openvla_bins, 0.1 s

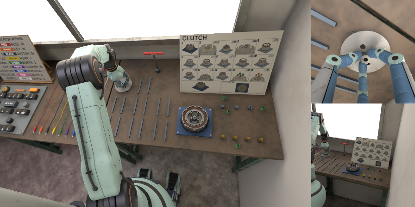R -198 -117 1004, 18 47 87, 15 -88 44, 16, tips 0 -11 146, 17 9 146, -15 8 146. Base. Camera 810, -18 -47 -87

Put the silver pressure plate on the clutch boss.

130 126 119 128 128 128 1 128 128 128 128 128 128 128 128 128 128 128 128
